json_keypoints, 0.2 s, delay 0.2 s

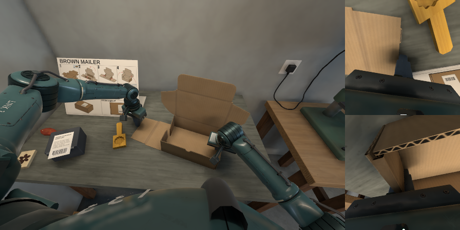R 490 -90 25, 34 -4 -94, 12 99 1, 9. L 533 328 12, 1 1 -100, 25 97 1, 0. Base. Head 15 46. Camera 107 21 587, 67 18 -72, 26 -96 0
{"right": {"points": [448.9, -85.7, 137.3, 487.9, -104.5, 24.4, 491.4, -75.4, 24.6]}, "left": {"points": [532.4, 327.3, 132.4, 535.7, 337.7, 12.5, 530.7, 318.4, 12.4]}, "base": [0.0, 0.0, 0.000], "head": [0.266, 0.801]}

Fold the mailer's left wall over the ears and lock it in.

{"right": {"points": [448.9, -85.6, 134.6, 487.9, -103.4, 21.6, 491.3, -76.3, 21.8]}, "left": {"points": [513.4, 348.3, 146.9, 531.8, 332.0, 29.0, 527.8, 312.7, 32.8]}, "base": [0.0, -0.1, 0.000]}
